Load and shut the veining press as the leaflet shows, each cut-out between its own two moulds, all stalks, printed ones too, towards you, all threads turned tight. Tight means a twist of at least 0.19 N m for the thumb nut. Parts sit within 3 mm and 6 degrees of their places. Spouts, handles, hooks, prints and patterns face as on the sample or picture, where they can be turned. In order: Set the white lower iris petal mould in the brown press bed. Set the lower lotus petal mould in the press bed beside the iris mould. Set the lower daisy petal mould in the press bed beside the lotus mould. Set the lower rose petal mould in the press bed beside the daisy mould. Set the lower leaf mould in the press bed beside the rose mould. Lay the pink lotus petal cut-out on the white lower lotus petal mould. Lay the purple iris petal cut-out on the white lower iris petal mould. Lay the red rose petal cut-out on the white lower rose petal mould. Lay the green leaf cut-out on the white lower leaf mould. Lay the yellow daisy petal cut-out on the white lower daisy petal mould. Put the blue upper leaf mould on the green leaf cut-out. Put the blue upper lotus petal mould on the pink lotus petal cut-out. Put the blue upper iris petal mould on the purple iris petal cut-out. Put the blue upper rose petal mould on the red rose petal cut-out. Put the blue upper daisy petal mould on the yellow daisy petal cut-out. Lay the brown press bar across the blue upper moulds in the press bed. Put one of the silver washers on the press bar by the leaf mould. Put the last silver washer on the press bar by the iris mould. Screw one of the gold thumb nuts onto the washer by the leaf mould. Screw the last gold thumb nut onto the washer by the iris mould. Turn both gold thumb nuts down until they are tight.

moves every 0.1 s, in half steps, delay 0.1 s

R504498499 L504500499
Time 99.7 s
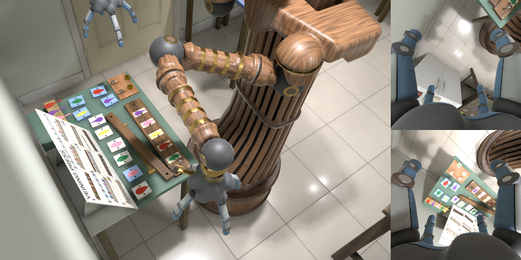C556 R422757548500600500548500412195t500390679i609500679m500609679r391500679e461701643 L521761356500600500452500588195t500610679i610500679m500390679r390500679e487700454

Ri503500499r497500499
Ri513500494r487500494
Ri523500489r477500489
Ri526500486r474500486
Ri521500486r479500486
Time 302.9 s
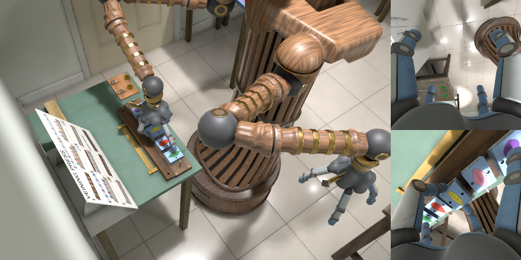C556 R471830469500600500578500563064t500458679i635500666m500542679r364500666e426717553 L626761367500600500405500532195t500610679i610500679m500390679r390500679e524696381

hold
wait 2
R501502504500500502500
R501508504
R503510503
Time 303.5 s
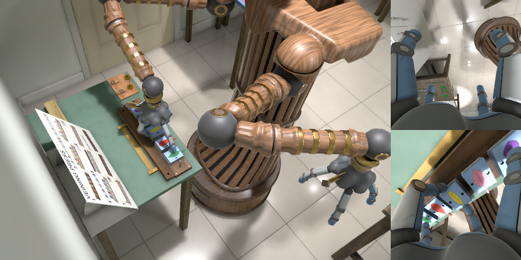C556 R471831469500600500578500563064t500458679i635500666m500542679r364500666e426718552 L626761367500600500405500532195t500610679i610500679m500390679r390500679e524696381

R500506502
R500502502
hold
hold
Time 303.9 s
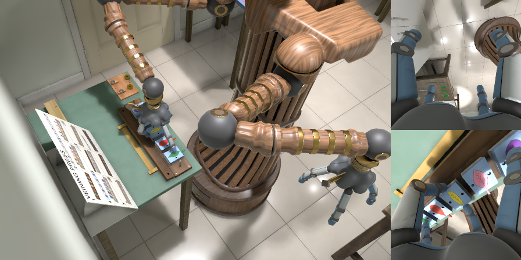C556 R471833469500600500578500563064t500459679i635500666m500543679r364500666e426718552 L625761367500600500405500532195t500610679i610500679m500390679r390500679e524696381

R501502504
R501506504
R500504502
hold
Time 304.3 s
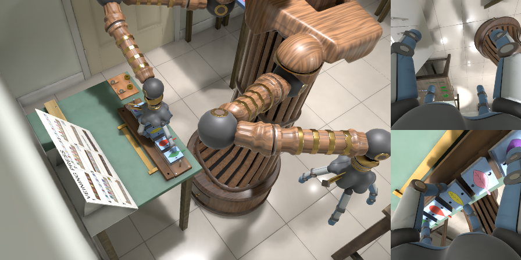C556 R471833469500600500578500563064t500459679i635500666m500543679r364500666e426719552 L625761367500600500405500532195t500610679i610500679m500390679r390500679e524696381

hold
hold
hold
Rt500501500m500497499
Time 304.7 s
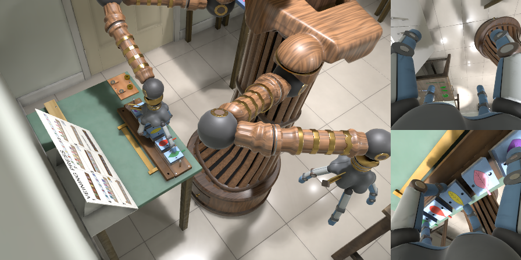C556 R471833469500600500578500563064t500458679i635500666m500543679r364500666e426719552 L626761367500600500405500532195t500610679i610500679m500390679r390500679e524696381

Rt500499500m500499500
Rm500501500
Rt500499500m500502500
Rt500498500m500503500
Rt500497500m500503500
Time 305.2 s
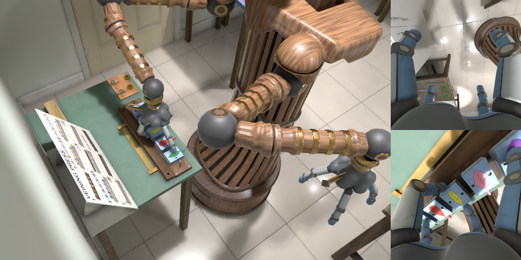C556 R471833469500600500578500563068t500457679i635500666m500544680r364500666e426719552 L626761367500600500405500532195t500610679i610500679m500390679r390500679e524696381

Rt500497500i502500499m500503500r498500499
hold
Ri501500499
hold
R501492504
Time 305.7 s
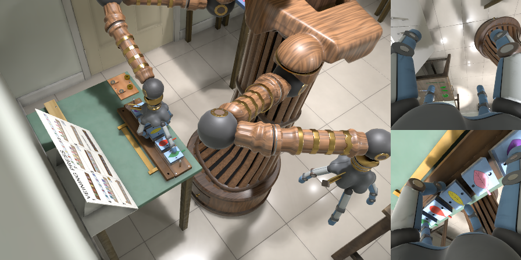C556 R471833469500600500578500563074t500453679i636500666m500547680r362500665e426719552 L626761367500600500405500532195t500610679i610500679m500390679r390500679e524696381

R501480504
R500472502i505500497r496500497
R502470501i507500495r494500495
R502478501i507500495m500500499
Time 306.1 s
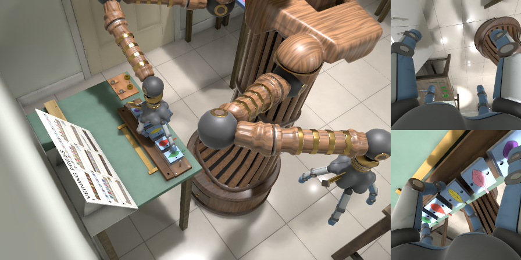C556 R471829470500600500578500563074t500453679i640500663m500547680r361500663e426716553 L626761367500600500405500532195t500610679i610500679m500390679r390500679e524696381

R500490502i504500496r495500496
Ri502500498r497500497
Ri504500496r497500497
Ri503500497r497500497
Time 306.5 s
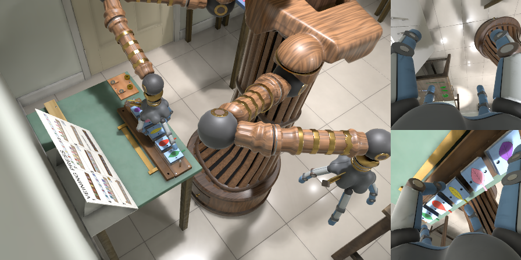C556 R471827470500600500578500563074t500453679i642500661m500547679r357500661e426716554 L625761367500600500405500532195t500610679i610500679m500390679r390500679e524696381

Rt500497501i501500499m500503502r498500498
Rt500482505i493500505m500518505r506500505
Rt500461504i482500511m500540504r519500512
Rt500452500i479500512m500551499r528500515
Rt500461496i478500510m500544495r525500512
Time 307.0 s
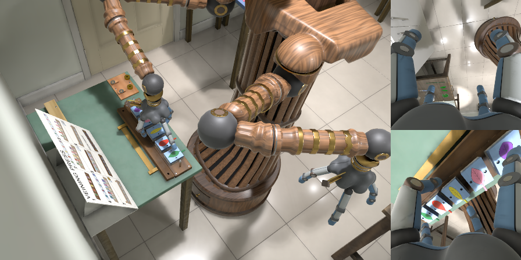C556 R471827470500600500578500563132t500424684i628500672m500575684r371500670e426716554 L626761367500600500405500532195t500610679i610500679m500390679r390500679e524696381

Rt500476496
Rt500487496i492500503
Rt500493498
Rt500497499
